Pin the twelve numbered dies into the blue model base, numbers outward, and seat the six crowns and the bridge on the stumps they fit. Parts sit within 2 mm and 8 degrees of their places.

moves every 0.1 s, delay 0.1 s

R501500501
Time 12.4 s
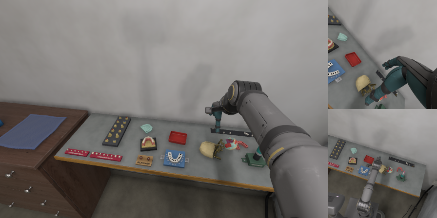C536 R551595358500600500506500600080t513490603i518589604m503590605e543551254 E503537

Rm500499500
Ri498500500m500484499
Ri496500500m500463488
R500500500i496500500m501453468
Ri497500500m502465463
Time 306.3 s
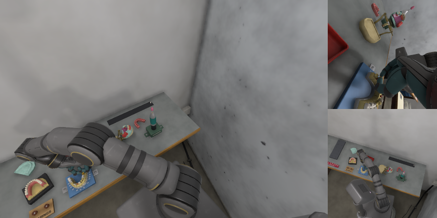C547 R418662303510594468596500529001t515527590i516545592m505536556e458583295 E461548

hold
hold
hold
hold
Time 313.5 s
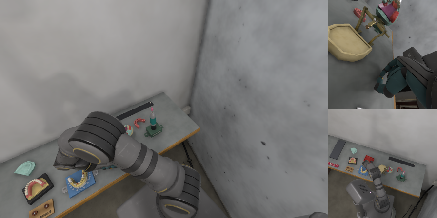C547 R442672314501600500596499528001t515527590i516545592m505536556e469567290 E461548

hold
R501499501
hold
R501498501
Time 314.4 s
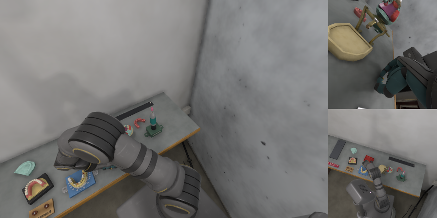C547 R442672314501600500596499528001t515527590i516545592m505536556e468567290 E461548

Rt500499500i500501500
Rt501498500i500502500
Rt501497500i500503500
Rt500495500i499508500m500500502
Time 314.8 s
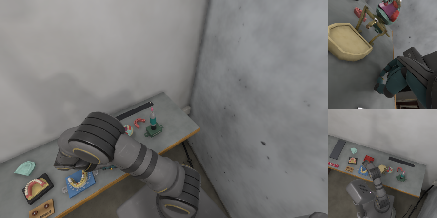C547 R442672314501600500596499528002t515527590i516546592m505536556e468567290 E461548

Rt499498500m500500504
Rt499500500m500500505
hold
Rm500500502
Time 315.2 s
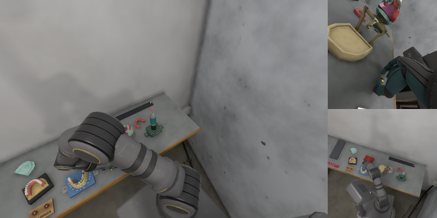C547 R442672314501600500596499528008t515524590i515554592m505536560e468567290 E461548

hold
Rm500500501
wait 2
R501497500
R501492501500499501500
R501483505500497501500
R500472510500493500500
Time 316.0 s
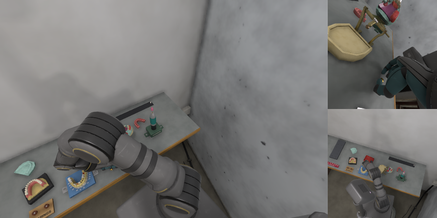C547 R442671314500600500596500528008t514524590i515554592m505536562e469567290 E461548

R501458520499486500500
R501446530498479499500
R503437542498471499500
R504432551498464498500
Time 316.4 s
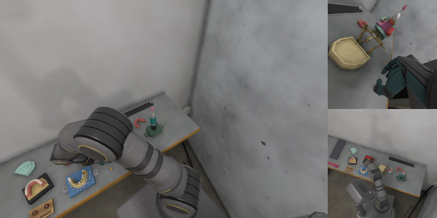C547 R442661318500600499592500539008t514524590i515554592m505536562e475562289 E461548

R505431558498459498500
R507433562498455497500
R510438565498452497500
R512443568498449496500
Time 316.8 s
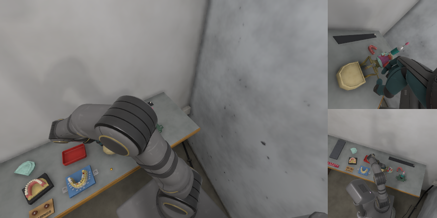C547 R443638336503600497565501576008t514524590i515554592m505536562e491552288 E461548

R515451570499447496500
R517459571499445496500
R520471571500444496500
R521482570500444496500
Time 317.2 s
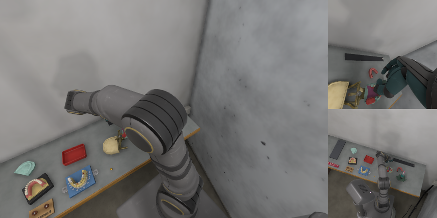C547 R447623357508600497516501599008t514524590i515554592m505536562e502549288 E461548

R523494567501445496500
R524503565502448497500
R526513562503449497500e505507535
R528522562504451498500e510512547
